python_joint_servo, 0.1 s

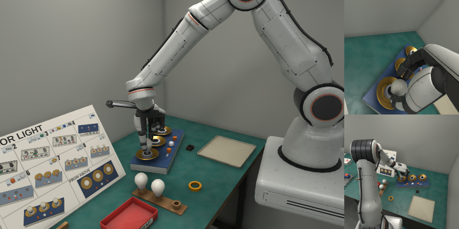R joints -11 32 107 -68 57 104, 637 -22 103, 0 0 -100, 34 -94 0, 52, tips 21 30 176, 34 103 178, 8 104 178, -14 57 94, -30 56 84. Torso joints 576. Base. Camera 151 775 594, 39 -84 -37, -91 -41 -1
arm.servo_j([-0.185, 0.553, 1.865, -1.179, 0.992, 1.814])
arm.gripper.move(0.052)
arm.move_thumb(0.021, 0.030, 0.176)
arm.move_index(0.034, 0.103, 0.178)
arm.move_middle(0.008, 0.104, 0.178)
arm.move_ring(-0.014, 0.057, 0.094)
arm.move_little(-0.030, 0.056, 0.084)
torso.move(0.576)
base.move(0.000, 0.000, 0.000)

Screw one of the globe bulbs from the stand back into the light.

arm.servo_j([-0.127, 0.451, 2.040, -1.363, 0.633, 1.799])
arm.gripper.move(0.047)
arm.move_thumb(0.021, 0.033, 0.176)
arm.move_index(0.034, 0.098, 0.178)
arm.move_middle(0.008, 0.100, 0.178)
arm.move_little(-0.030, 0.056, 0.085)
